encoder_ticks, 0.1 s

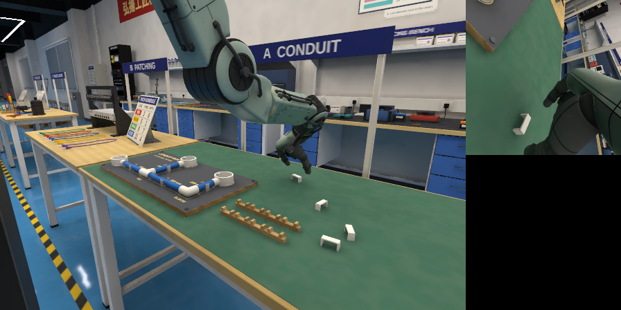R joints -21 23 57 42 -51 -104, 650 333 57, 49 10 -87, -13 99 4, 50, tips 19 9 148, 20 103 150, 8 52 89, -13 49 79. Torso joints 796. Camera 90 -350 337, 40 87 -27, 91 -42 -1
1806,2314,2702,2523,1473,862,50,19,9,148,20,103,150,8,52,89,-13,49,79,796

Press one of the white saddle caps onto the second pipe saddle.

1805,2324,2649,2547,1504,825,43,20,15,148,20,97,150,8,52,89,-13,49,79,796
